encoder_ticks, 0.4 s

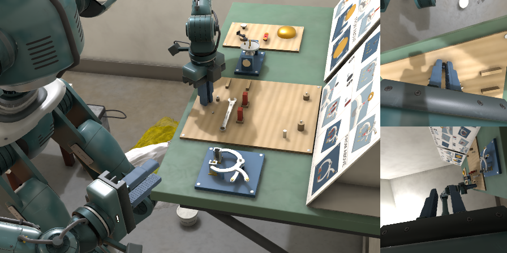R joints 78 72 -93 92 6 58 -18, 487 -231 993, 22 97 1, 0 1 -100, 25. L joints 90 59 -109 124 79 -74 50, 360 226 800, 1 -1 -100, 29 96 -1, 9. Torso joints 321. Base. Camera 892 -768 1641, -39 66 -64, 89 45 -8
2932,2865,985,3091,2116,2707,1844,25,3077,2718,809,3462,2950,1204,2614,9,321,0,0,2048

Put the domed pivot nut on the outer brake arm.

2928,2864,984,3089,2118,2708,1839,25,3104,2720,819,3470,2983,1185,2617,7,324,0,0,2048
